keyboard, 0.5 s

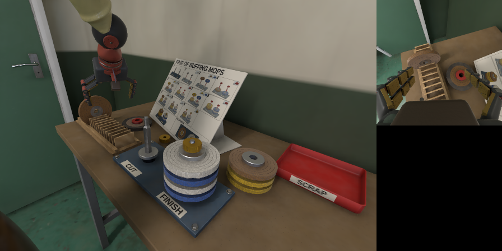R -283 212 640, -31 80 51, 86 1 51, 132. Base. Camera 344, 2 44 90, 100 -4 0

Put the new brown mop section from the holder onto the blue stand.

> a32 f7 s10 i5 q12 j4
